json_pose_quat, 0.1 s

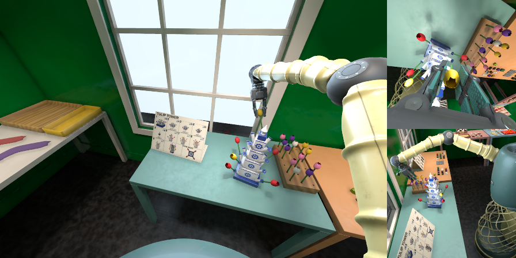R 909 -170 371, -35 -28 -89, 9 -96 26, 27. Base. Camera 134 23 792, 76 21 -61, 27 -96 0
{"arm": {"position": [0.909, -0.170, 0.371], "rotation": [0.140, 0.973, 0.022, -0.182], "gripper": 0.027}, "base": [0.000, 0.000, 0.000]}

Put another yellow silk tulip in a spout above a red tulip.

{"arm": {"position": [0.921, -0.112, 0.345], "rotation": [0.146, 0.972, 0.021, -0.182], "gripper": 0.025}}
